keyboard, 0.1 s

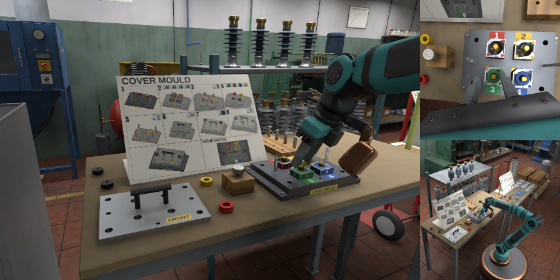R 234 239 611, -24 92 30, 77 0 64, 42. Base. Camera 315, 0 30 95, 100 -1 0

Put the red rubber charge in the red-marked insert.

> a16 r10 s8 k1 q2 l1
